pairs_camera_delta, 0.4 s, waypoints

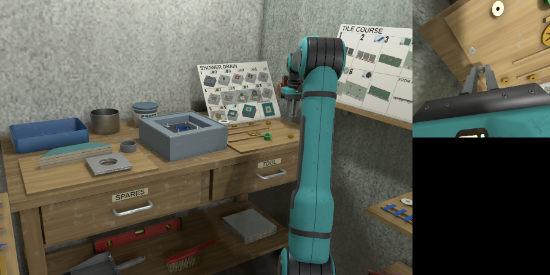R 385 -106 1625, -3 94 34, -95 7 -30, 18. Camera 517, 3 -94 -34

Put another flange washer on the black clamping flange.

position x=-149 y=-12 z=-95 grip=-3
